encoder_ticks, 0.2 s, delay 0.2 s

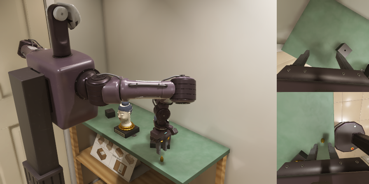R joints 94 51 -123 113 -61 -9 59, 392 -227 65, -1 0 -100, -100 0 1, 32. L joints 100 85 -121 116 -57 -24 -40, 429 410 114, 31 14 -94, 43 -90 0, 85. Torso joints 786. Base. Camera -513 -1117 948, 60 69 -41, 75 -66 -3
3117,2627,645,3331,1354,1948,2718,32,3184,3015,667,3363,1400,1773,1597,85,786,0,0,2048

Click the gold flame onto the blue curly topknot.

3101,2620,641,3318,1369,1936,2709,32,3184,3015,666,3362,1400,1773,1597,85,785,0,0,2048
